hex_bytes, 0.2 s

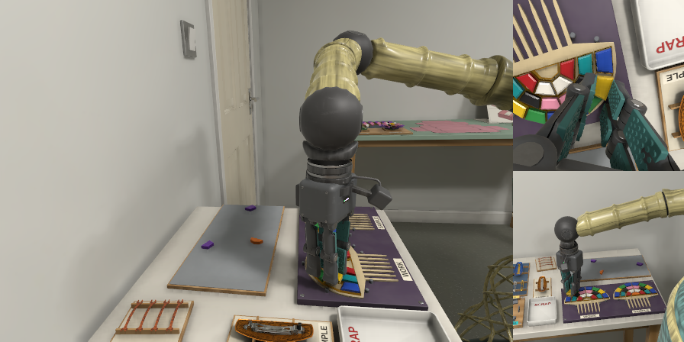R 100 289 430, 0 100 0, -66 0 -75, 17. Camera 338, -1 29 96, 100 4 0

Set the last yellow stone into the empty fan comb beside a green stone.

808806829800800801E0E
